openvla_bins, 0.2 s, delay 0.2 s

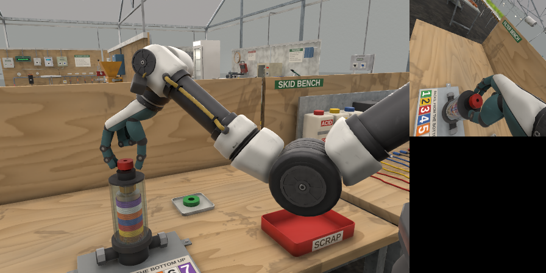R -167 55 597, 1 97 24, -97 -5 24, 41, tips 15 19 124, 23 75 125, 6 75 125, -10 39 64, -22 40 58. Base. Camera 413, -1 -97 -24

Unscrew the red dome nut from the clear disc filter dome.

127 128 128 129 208 149 110 128 128 128 128 128 128 128 128 128 128 128 128 129 127 129 128 128 128
